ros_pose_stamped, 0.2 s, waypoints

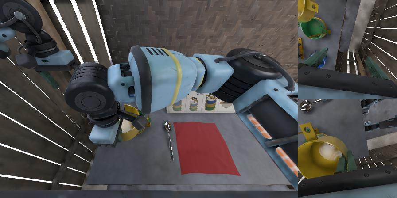R 335 98 984, 0 0 -100, -100 6 0, 5. L 503 301 1069, 0 -1 -100, 0 100 -1, 110. Base. Head 0 46. Camera 197 0 1305, 70 0 -72, 0 -100 0
right_pose: {position: {x: 0.3347, y: 0.0984, z: 0.9839}, orientation: {x: 0.687, y: -0.727, z: 0.001, w: 0.001}}
right_gripper: {position: 0.0045}
left_pose: {position: {x: 0.5029, y: 0.3013, z: 1.0692}, orientation: {x: 0.001, y: 1.000, z: -0.006, w: 0.002}}
left_gripper: {position: 0.1100}
base: {forward: 0.0000, left: 0.0000, turn_left: 0.000}
head: {pan: 0.001, tilt: 0.799}

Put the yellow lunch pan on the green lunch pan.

right_pose: {position: {x: 0.3600, y: 0.0935, z: 1.0055}, orientation: {x: 0.690, y: -0.724, z: 0.001, w: 0.001}}
right_gripper: {position: 0.0000}
left_pose: {position: {x: 0.5028, y: 0.3013, z: 1.0694}, orientation: {x: 0.001, y: 1.000, z: -0.006, w: 0.002}}
base: {forward: 0.0000, left: 0.0001, turn_left: 0.000}
